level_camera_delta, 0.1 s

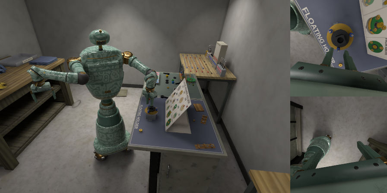R -720 626 974, 0 100 0, -92 0 -40, 110. L 45 701 1039, 0 100 0, 76 0 -65, 32. Base. Camera 849, 1 52 85, 100 -1 0

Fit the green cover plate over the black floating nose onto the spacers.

R501499501500500500500 L526478541500514500504 B500500500
